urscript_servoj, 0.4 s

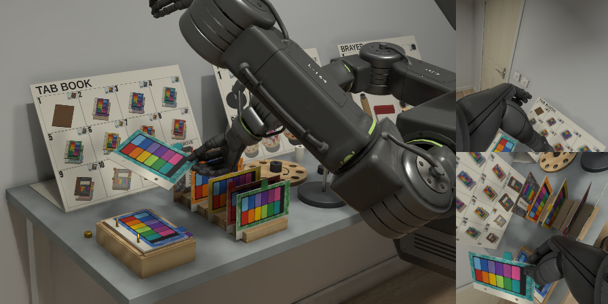R joints 97 20 -100 104 -126 65 27, 575 62 189, 62 71 -32, 22 -55 -80, 0, tips 14 36 103, 18 44 106, 5 43 104, -10 38 101, -23 41 92. L joints 134 25 -105 89 -111 69 -38, 627 48 490, 66 -54 -53, -63 -77 0, 81, tips 13 10 103, 18 -89 104, 3 -90 105, -11 -90 102, -24 -88 86. Torso joints 708. Base. Camera -226 922 643, 60 -72 -35, -76 -65 4
servoj([1.7008, 0.3445, -1.7448, 1.8066, -2.2002, 1.1307, 0.4636]) # right
rq_move(255) # right
set_thumb([0.014, 0.036, 0.103]) # right
set_index([0.018, 0.044, 0.106]) # right
set_middle([0.005, 0.043, 0.104]) # right
set_ring([-0.010, 0.038, 0.101]) # right
set_little([-0.023, 0.041, 0.092]) # right
servoj([2.3411, 0.4317, -1.8269, 1.5550, -1.9358, 1.2079, -0.6704]) # left
rq_move(0) # left
set_thumb([0.013, 0.010, 0.103]) # left
set_index([0.018, -0.089, 0.104]) # left
set_middle([0.003, -0.090, 0.105]) # left
set_ring([-0.011, -0.090, 0.102]) # left
set_little([-0.024, -0.088, 0.086]) # left
set_torso([0.708])
set_base([0.000, 0.000, 0.0000])

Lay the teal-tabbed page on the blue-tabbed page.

servoj([1.5458, 0.1906, -1.7029, 1.7372, -2.2769, 1.1888, 0.8242]) # right
set_thumb([0.016, 0.064, 0.086]) # right
set_index([0.016, 0.022, 0.093]) # right
set_middle([0.005, 0.035, 0.099]) # right
set_ring([-0.009, 0.035, 0.100]) # right
